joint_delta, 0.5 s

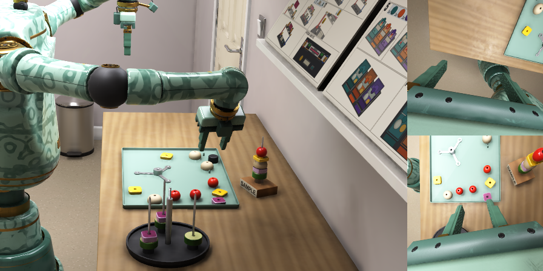R joints 100 45 -98 69 -88 98 -111, 556 -261 190, -9 45 -89, 98 20 0, 47. L joints 108 75 -75 124 163 -142 107, 348 342 302, 0 0 -100, 0 -100 0, 110. Torso joints 356. Base. Camera 312 -1795 771, 13 93 -34, 99 -12 5

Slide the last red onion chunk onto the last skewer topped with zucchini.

R412402511388508426487500 L499500500500500501499500 B500500500
